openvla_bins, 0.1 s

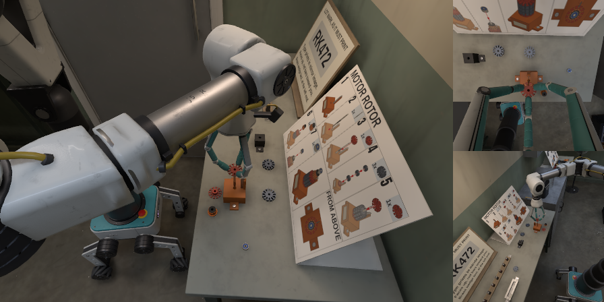R 20 40 613, 3 65 76, -55 64 -53, 25, tips 0 -18 198, 17 9 198, -17 9 199. Base. Camera 610, -3 -66 -75

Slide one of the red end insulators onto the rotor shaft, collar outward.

128 132 132 128 128 128 14 128 128 128 128 128 128 128 128 128 128 128 128
